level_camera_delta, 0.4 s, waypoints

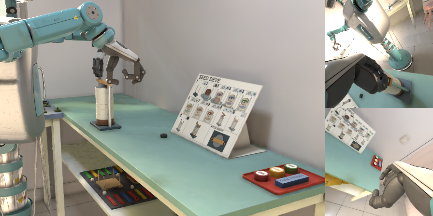R -107 174 1098, 0 100 0, 97 0 25, 21, tips 16 21 106, 17 72 107, 6 44 74. L -326 246 1965, 0 100 0, 21 0 98, 25, tips 14 -26 124, 24 -66 125, 6 -66 125. Base. Camera 1273, 0 21 98, 100 0 0

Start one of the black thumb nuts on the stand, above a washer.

R499500500500500500501t500499501i499500500m500500500 L498502501500496500505t500503500i500498500m500498500 B500500500
